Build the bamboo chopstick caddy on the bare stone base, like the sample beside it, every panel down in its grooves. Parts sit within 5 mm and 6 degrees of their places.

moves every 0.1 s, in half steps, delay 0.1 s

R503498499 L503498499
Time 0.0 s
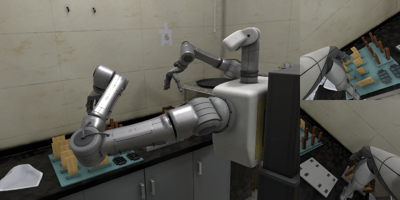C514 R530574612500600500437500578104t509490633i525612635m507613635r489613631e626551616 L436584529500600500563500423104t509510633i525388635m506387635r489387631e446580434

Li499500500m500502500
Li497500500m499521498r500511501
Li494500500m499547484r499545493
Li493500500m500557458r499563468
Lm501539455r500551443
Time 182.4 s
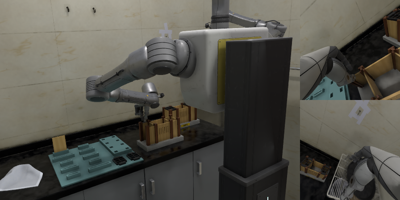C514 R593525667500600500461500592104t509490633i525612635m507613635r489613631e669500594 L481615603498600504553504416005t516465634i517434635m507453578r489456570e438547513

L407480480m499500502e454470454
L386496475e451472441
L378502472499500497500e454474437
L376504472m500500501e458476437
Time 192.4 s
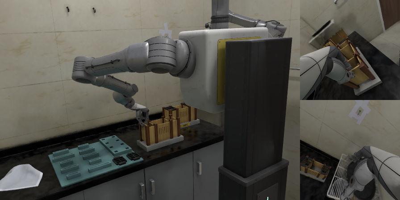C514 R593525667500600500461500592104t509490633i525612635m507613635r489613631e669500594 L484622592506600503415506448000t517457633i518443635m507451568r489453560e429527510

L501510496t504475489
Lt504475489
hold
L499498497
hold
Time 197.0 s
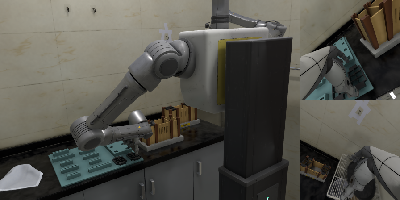C514 R593525667500600500461500592104t509490633i525612635m507613635r489613631e669500594 L469647558500600500551500414061t510502634i516396635m507453580r489456571e439580459

L499538497i500502500
L499524497t501496500i501506500e505504504
hold
L501500498i500506500
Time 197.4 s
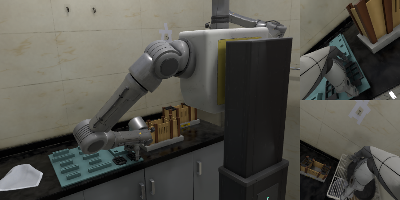C514 R593525667500600500461500592104t509490633i525612635m507613635r489613631e669500594 L469652558500600500551500414056t510499634i516400635m507453580r489456571e441582459

Lt499500500i500503500
Lt500495501i500507501m500500499r500500499
Lt500490501i501511501m500500496r500500497
Lt500488501i501513501
Lt500488500m500500496r500500497
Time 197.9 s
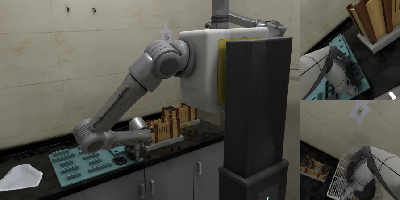C514 R593525667500600500461500592104t509490633i525612635m507613635r489613631e669500594 L469652558500600500551501414054t511498634i516402635m507453578r489456569e441582459

L499496497t500488500m500500497r500500497
L499476497t500488500m500500497r500500497
L500448500t500489500m500500497r500499497
L508416507t500489500m500500497r500499497
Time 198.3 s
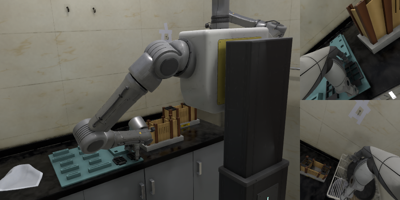C514 R592525667500600500461500592104t509490633i525612635m507613635r489613631e669500594 L469650558500600500551500414054t511498634i517402635m507453574r489456566e440581459

L514394513t500489501m500500497r500499497e472468531
L521382520t500488501m500500497r500499497e473464546
L525382526t500488501m500499497e481468555
L531396532t500488500r500499499e492478565
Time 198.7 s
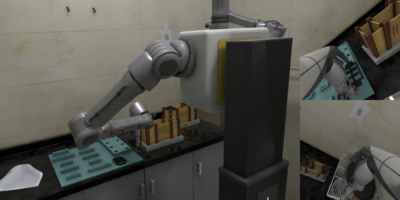C514 R593525667500600500461500592104t509490633i525612635m507613635r489613631e669500594 L471630560500600501551501414054t511498634i517403636m507453570r489455562e435575464

L539420539t500488500m500499499r500499499e506488574
L554448551t500488500e525502587
L568470566t500488501e542510599
L579486578t500488501e556514606
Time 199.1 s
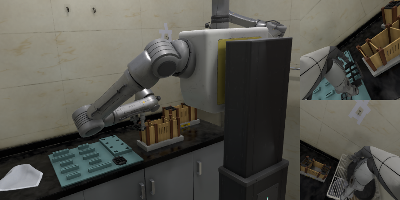C514 R592525667500600500461500592104t509490633i525612635m507613635r489613631e669500594 L482612571500600500551500414054t511498634i517403636m507452568r489454560e439574485

L587492585t500488501e568512608
L590494588t500488500e575506607
L590494588t500488500e579500602
L589494586t500488500e582494594
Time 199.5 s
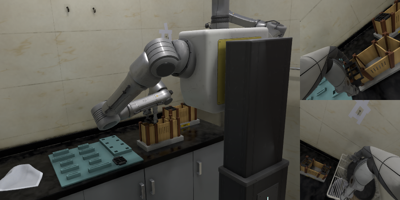C514 R593525667500600500461500592104t509490633i525612635m507613635r489613631e669500594 L498611588500600500551500414054t511498634i517403636m507452568r489454560e450575502

L589492586t500488500e584488587
L586492583t500488501e586482581
L577496576t500488501e582480569
L558502558t500488501e564484548
